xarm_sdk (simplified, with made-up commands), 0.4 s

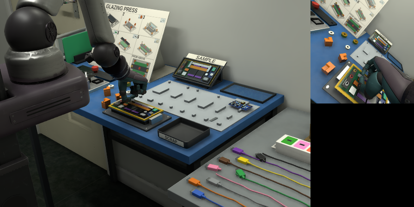R 408 134 31, -1 4 -100, 97 24 0, 0, tips 18 36 106, 19 54 107, 7 44 65, -10 42 57, -22 41 52. Base. Camera -308 -952 617, 54 73 -42, 78 -63 -8
arm.set_servo_cartesian([408.3, 134.0, 30.6, 179.8, -2.4, 104.1])
arm.set_gripper_position(0)
arm.move_thumb(18.0, 35.8, 106.4)
arm.move_index(19.3, 53.5, 106.9)
arm.move_middle(6.6, 44.4, 64.8)
arm.move_ring(-9.7, 42.0, 57.3)
arm.move_little(-21.7, 40.8, 52.4)
base.move(0.0, 0.0, 0.0)

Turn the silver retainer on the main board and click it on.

arm.set_servo_cartesian([407.8, 134.5, 32.2, 179.4, -2.8, 124.0])
arm.move_thumb(18.1, 39.6, 104.3)
arm.move_index(19.7, 51.0, 105.8)
arm.move_middle(6.6, 44.0, 65.2)
arm.move_ring(-9.8, 42.1, 57.2)
arm.move_little(-21.4, 40.7, 52.5)
